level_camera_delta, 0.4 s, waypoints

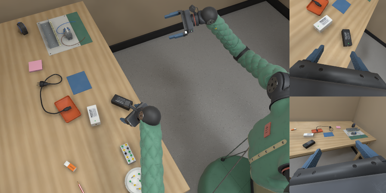R 153 916 1035, -95 31 -7, -18 -32 93, 110. L -43 1058 594, -43 76 50, 68 -10 73, 85. Camera 1205, 2 84 55, 100 -3 0

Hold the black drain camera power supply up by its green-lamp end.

R500500500500500500500 L502556614499467518497
